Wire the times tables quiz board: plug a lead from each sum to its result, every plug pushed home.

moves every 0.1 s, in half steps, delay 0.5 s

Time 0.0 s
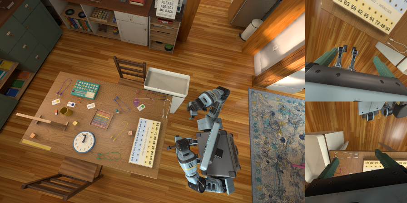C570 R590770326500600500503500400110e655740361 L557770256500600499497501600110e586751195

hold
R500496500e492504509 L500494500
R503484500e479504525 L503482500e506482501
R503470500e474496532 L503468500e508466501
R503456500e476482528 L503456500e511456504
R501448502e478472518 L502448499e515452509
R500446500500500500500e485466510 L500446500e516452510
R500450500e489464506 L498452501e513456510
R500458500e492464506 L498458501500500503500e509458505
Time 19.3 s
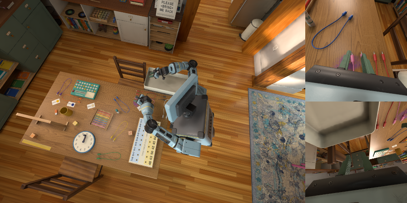C570 R503807440431571516473496404032e612780457 L462840382435570529541500591032e507772295

R487496477503494500500e479504499
R489494480503494500500e484500500
R490494482503494500500e484500500
R490494485e484498500
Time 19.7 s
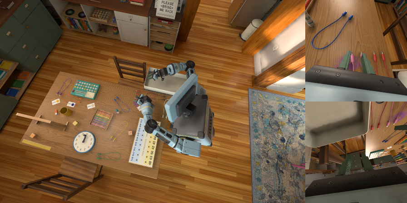C570 R499807434431571513479497402032e607783457 L462840382435570529541500591032e507772295

R493496488502496499500
R494496492
R496500495500498500500
R499500498
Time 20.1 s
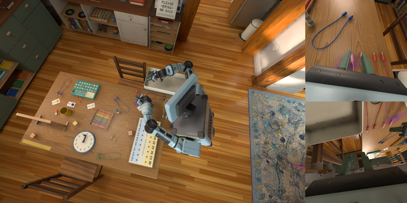C570 R496806429430571510484499401032e602783457 L462840382435570529541500591032e507772295

hold
hold
hold
hold
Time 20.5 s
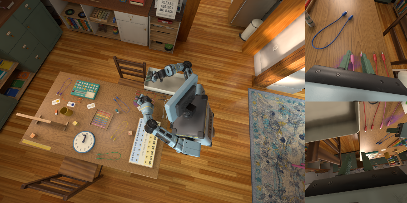C570 R494805427430571509487500401032e599784457 L462840382435570529541500591032e506772294

R503502500
hold
R501500502
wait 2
L503520497
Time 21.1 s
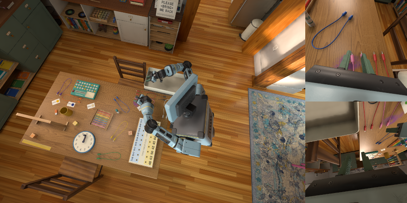C570 R494805426430571509487500401032e599784457 L462840382435570529541500591032e506772294

L505540493499502498500
L503548495
L500542497
L503536500
L502526499
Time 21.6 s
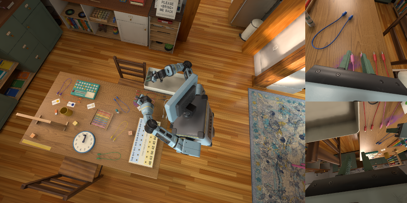C570 R494805427430571509487500401032e600783457 L462840382435570529541500591032e506772294

L502514499
hold
hold
Re504492502
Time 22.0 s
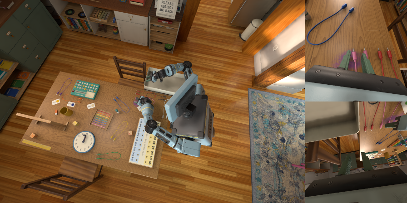C570 R494805427430571509487500401032e600783457 L463849381436571530542500591032e507777295

Re501482502
Re505478503
Re501478502
hold
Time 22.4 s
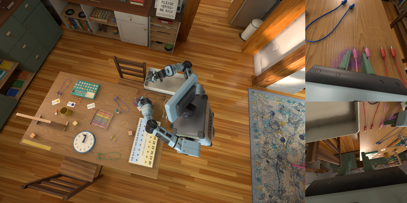C570 R494805427430571509487500401032e600783457 L463852381436571530542500591032e507779295

Re504482502
Re504478502
Re504478502
hold
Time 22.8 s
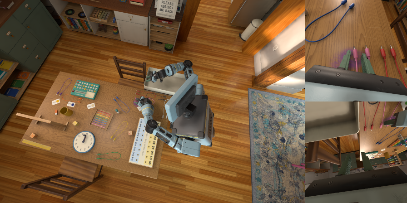C570 R494805427430571509487500401032e600781457 L463852381436571530542500591032e507779295

Re501482502
hold
hold
Re501490502 L498504501
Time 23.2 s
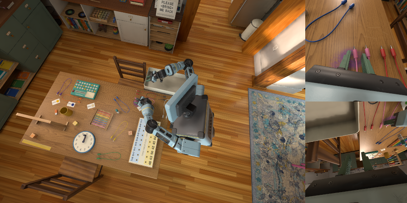C570 R494805427430571509487500401032e601776457 L463852381436571530542501591032e507779295

hold
hold
hold
L496502501
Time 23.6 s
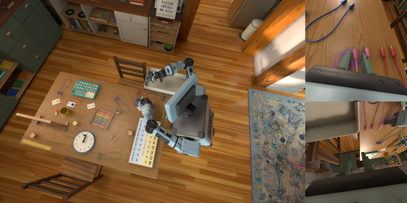C570 R494805427430571509487500401032e601773457 L463852381436571530542501591032e507779295

L494502502502500499468
hold
L496502501
hold
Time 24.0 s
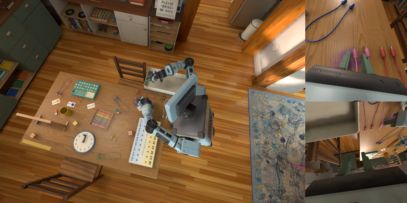C570 R494805427430571509487500401032e601772457 L463852381436571529542501591032e507779296

hold
hold
R497502497 L502498499
R489504486 L512480493
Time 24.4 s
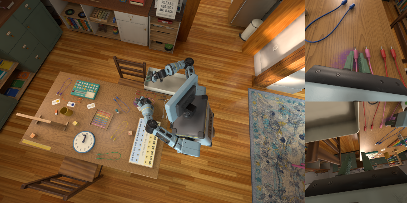C570 R494805426430571509487500401032e601772457 L462852381436571530542500591012e507779295

R475510469500502500500 L528458484
R453518446500506500500 L560448466
R435528424500510500500 L587450449
R425536412501514502500 L602458439
R425546412501516502500 L607468435
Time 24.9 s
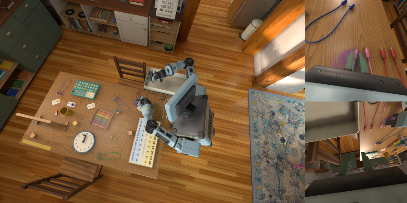C570 R494805427430571509487500401032e601772457 L462852381436571530542500591011e507779295

R427558415500516500500 L610476435
R432570421500516500500 L608478439
R444582435500514500500 L593484446
R458590452500512500500 L574490457
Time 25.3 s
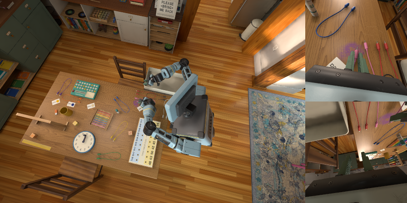C570 R485809415430571511484500401032e586774455 L475842374436571530542500591011e503769288

R476584471500508500500 L547494472
R490566488 L525498487
R497536497 L509500495
R500512500
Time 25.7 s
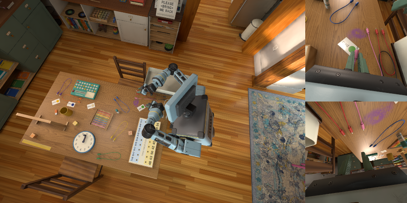C570 R470821397432571520472500404032e559781443 L498836361436571530542500591011e501761283

L500500500
hold
R500502503500498500500
R497514503501486502500
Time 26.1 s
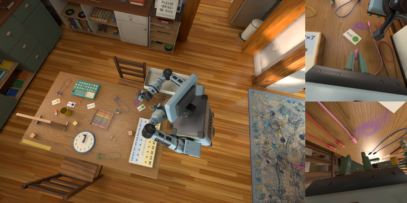C570 R464838389434571524466500406032e551790434 L509834354436571530542500591011e502760283

R494526502500476500500
R494532505500472500500
R494532505500474500500
R497534503500484500500
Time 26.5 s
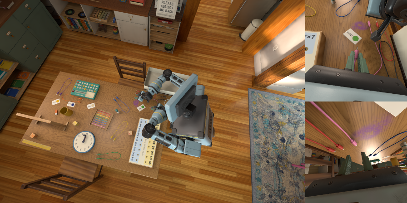C570 R464840389433571524466500406032e551791434 L509834354436571530542500591011e502760283

R500534500
R502530499
R500522500
R500512500
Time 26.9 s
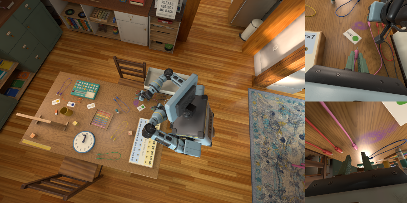C570 R463845390430570513482500402032e554792437 L509834354436571530542500591011e502760283

R500508500
hold
hold
R503506497
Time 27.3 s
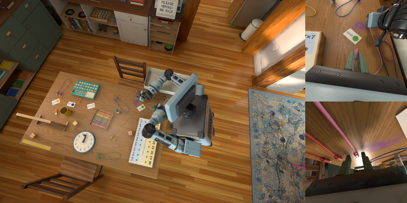C570 R462851390430571509487500401032e555794437 L509834354436571530542500591011e502760283

R506504495502500499468
R508504494
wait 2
R503500503 L499496498e503490500
R503476500500502497500e494478502 L498476488
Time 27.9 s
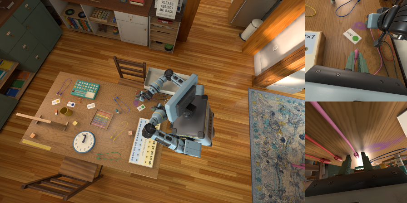C570 R462852390429570509487500401030e556795437 L509834354436571530542500591011e502760283

R502446496499504496500 L499454477499496498500
R503416487497512490500 L497432461496486493500
R507402481496522483500 L496422449494476484500
R510390474494532474500 L496418439494464477500
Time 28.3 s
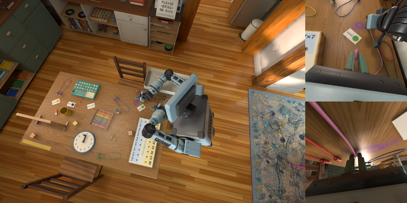C570 R463852389429570509487500401011e556795437 L509834354436571530542500591011e502760283

R513388469490538469500 L495418429493456472500
R513386463487540469500 L496420417494452468500
R514388457486540470500 L497424409496448464500
R515394443483540470500 L497430402499446464500
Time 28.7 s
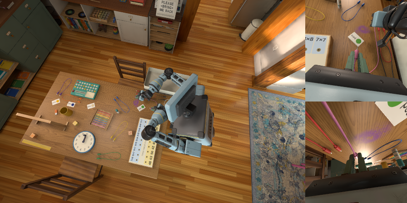C570 R464839388434574513481500402011e554789437 L509823348437574525536500593011e501753279

R518404428481540471500e453420425 L496436397502446465500e502482399
R520418411478540474500e463400421 L496446392506448466500e507490383
R521430397478542477500e472406416 L496454389509448467500e512502373
R521446387474542478500e475430414 L495462387512448467500e520514367
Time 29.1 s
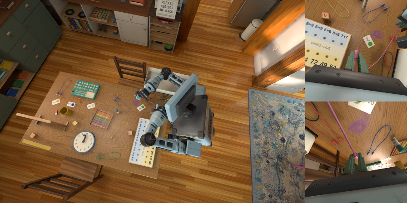C570 R466815381456587522455500411011e543776429 L508806332450587503505499600011e501744265

R520460380472540479500e477460415 L495470387516446469500e532524362
R519470375472540482500 L495480387520448471500e545538359
R519480373472540485500 L494486389521448472500e559544361
R518484371469540487500 L491492388524448475500e575548365
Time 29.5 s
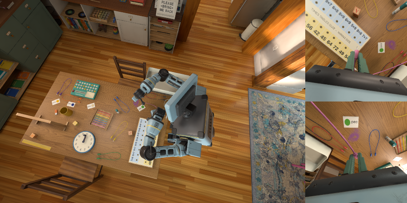C570 R470796365481596518430500428011e533759413 L508793310475596492467499594011e501740243

R516492372468540490500 L491496388525448480500e589554375
R515498371467540491500 L489502390526450481500e604560381
R514502372466540494500 L488508391530448483500
R511508372466540497500 L486516392531448487500
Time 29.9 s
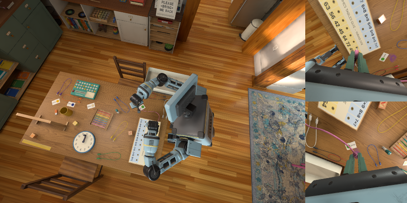C570 R475788339499600502412500453011e528749395 L507787286499600500433499574011e508746214

R511516372466542500500 L485524393531448490500
R509526376467542501500 L483534398533450493500
R507540383467540504500 L482544400533448496500
R503556391467540507500e495522491 L482558409531448500500e630546475
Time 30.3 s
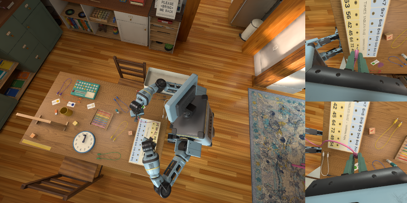C570 R479786311504597478402500481011e525751382 L505786262510597522410500543011e527757186

R502572402468540511500e494546487 L482570419531450503500e623542489
R500586422471538511500e493568488 L483578436528456505500e605534499
R497596437473534512500e497574487 L486584452524464506500e584524501
R497604459482524510500 L490590466515476506500e554516505
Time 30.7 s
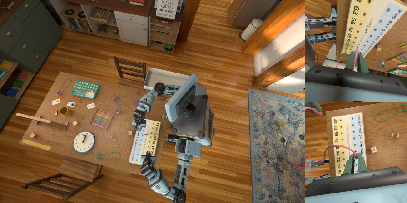C570 R482790284495589455401500512011e524757374 L502792240503587548400500506011e555770171

R500602474489512506500 L494592474507486502500e527510504
R500588487497506503500 L497582484e511508501
R499566496 L499562493
R500538500 L502534499
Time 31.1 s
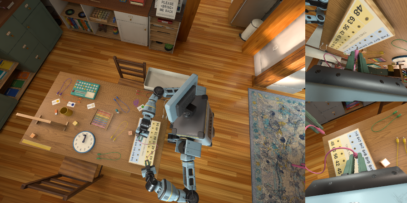C570 R483806264475576440408500539011e522767371 L499808224481575564404500471011e581778168

L500510500
hold
hold
R500500500 L500500500501500502500
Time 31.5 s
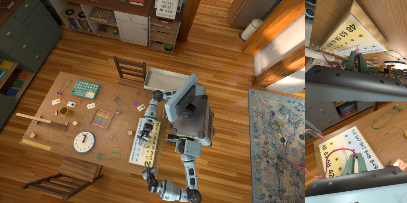C570 R483826259467571438412500547011e523780368 L498826219474571566407500463011e588781169

hold
hold
hold
hold
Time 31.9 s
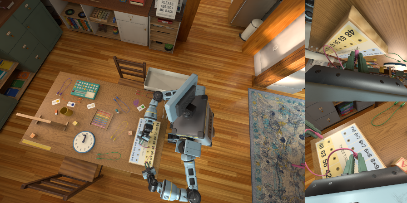C570 R483829259467571438412500547011e523782367 L498829219474571566407500463011e588781169

hold
R501510494 L494510502
R498520488 L491520502
R498524491 L493522501
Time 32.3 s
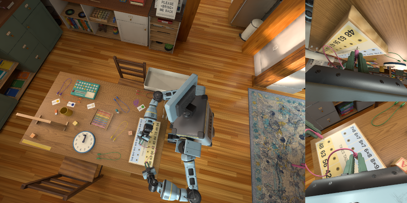C570 R483829259467571438412500547011e523782367 L498829219473570566407500463011e588781169

R499522496 L497520500
R500518500 L500516500
R501514502 L500514500
R498510501 L500512500
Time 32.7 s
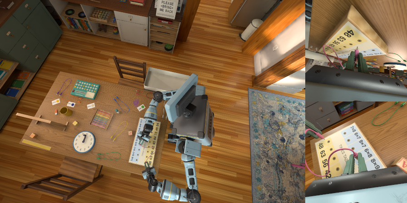C570 R483830258467571438412500547011e523783367 L497830219474570566407500463011e587781169

R500510500 L500510500
R500510500 L500510500
R500510500 L500512500
R500510500
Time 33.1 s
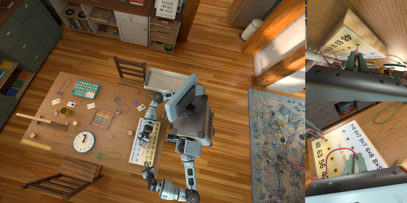C570 R483834257467571438412500547011e524786365 L497834219473570566407500463011e586781168

L500506500499500498500
hold
hold
hold
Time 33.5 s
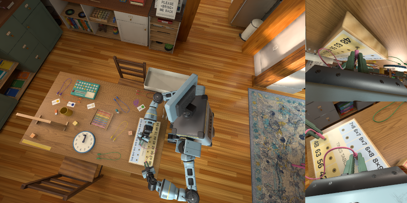C570 R483836257467571438412500547011e524787365 L497836219473570566407500463011e585781168

R502508499 L500506500
R502516499500498500500 L500510500
R502522499 L500514500
R502522499 L502518499
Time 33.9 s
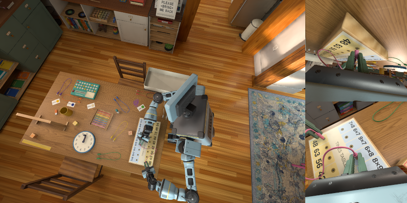C570 R483837258466571438412500547011e524787365 L497837219474571566407500463011e585781168

R503526500 L502520499
R503530500 L500520500
R503524500 L500514500e500504500
Le500504500
hold
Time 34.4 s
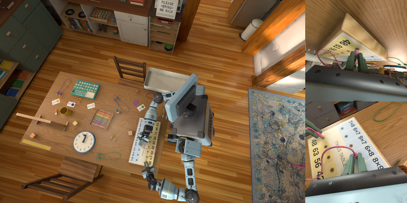C570 R483838258466570437412499547011e524789365 L497837219473570566407499463011e585781168

hold
R503510500 L500504500
R503498500 L500496500
R503496500 L500494500
